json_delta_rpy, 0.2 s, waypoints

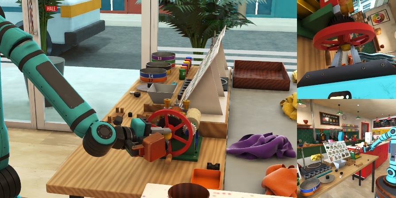R 674 -59 890, 82 56 -14, 18 -2 98, 26. Base. Camera 774 -1352 1414, -11 95 -30, 99 12 1

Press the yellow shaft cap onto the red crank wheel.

{"arm": {"position": {"x": -0.3, "y": -3.5, "z": -0.3}, "rotation": {"roll": 0.1, "pitch": 0.1, "yaw": 0.3}, "grip": 0.00}, "base": {"forward": 0.0, "left": 0.3, "turn_left": 0.1}}
